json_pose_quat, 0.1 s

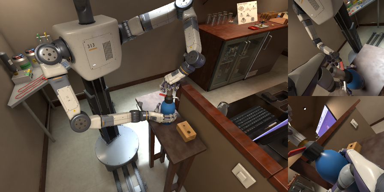R 420 231 108, 0 100 -9, 100 0 0, 96, tips 15 -22 117, 21 117 118, 4 117 119, -13 117 115, -28 114 95. L 422 228 278, 0 0 -100, 66 75 0, 51, tips 15 -14 124, 23 -79 125, 6 -80 125, -10 -40 65, -21 -39 59. Base. Camera 812 -323 820, -56 50 -66, 68 73 -3
{"right": {"position": [0.420, 0.231, 0.108], "rotation": [0.478, -0.522, -0.521, -0.477], "gripper": 0.096, "thumb": [0.015, -0.022, 0.117], "index": [0.021, 0.117, 0.118], "middle": [0.004, 0.117, 0.119], "ring": [-0.013, 0.117, 0.115], "little": [-0.028, 0.114, 0.095]}, "left": {"position": [0.422, 0.228, 0.278], "rotation": [0.001, -0.350, -0.937, 0.001], "gripper": 0.051, "thumb": [0.015, -0.014, 0.124], "index": [0.023, -0.079, 0.125], "middle": [0.006, -0.080, 0.125], "ring": [-0.010, -0.040, 0.065], "little": [-0.021, -0.039, 0.059]}, "base": [0.000, 0.000, 0.000]}

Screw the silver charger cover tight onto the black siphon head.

{"right": {"position": [0.420, 0.226, 0.108], "thumb": [0.016, -0.023, 0.117], "ring": [-0.012, 0.117, 0.116]}, "left": {"position": [0.422, 0.228, 0.305], "thumb": [0.016, -0.013, 0.124], "ring": [-0.010, -0.040, 0.066], "little": [-0.021, -0.040, 0.058]}}
